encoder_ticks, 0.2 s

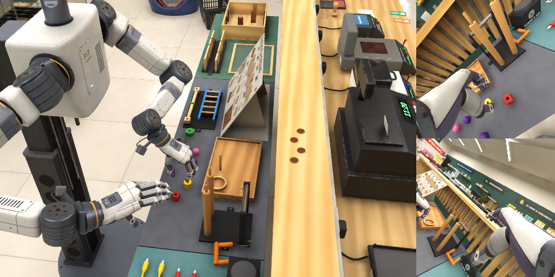R joints 114 120 -121 113 151 -44 -82, 399 -420 1112, 49 42 -77, 59 49 64, 96, tips 15 -12 123, 21 106 124, 4 106 125, -13 107 122, -28 104 102. L joints 47 9 -90 108 10 -96 86, 394 -88 889, 0 0 -100, -99 11 0, 37, tips 15 -21 124, 24 -72 125, 6 -73 125, -10 -40 66, -22 -39 59. Torso joints 793. Camera 658 -1074 1887, -13 76 -64, 99 15 -2
3345,3409,676,3335,3764,1553,1119,96,15,-12,123,21,106,124,4,106,125,-13,107,122,-28,104,102,2579,2146,1025,3281,2160,956,3030,37,15,-21,124,24,-72,125,6,-73,125,-10,-40,66,-22,-39,59,793

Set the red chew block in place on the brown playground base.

3343,3408,676,3337,3763,1556,1120,96,15,-12,123,21,106,124,4,106,125,-13,107,122,-28,104,102,2552,2098,997,3222,2129,972,3052,37,15,-21,125,24,-72,125,6,-73,125,-10,-40,66,-22,-39,59,794
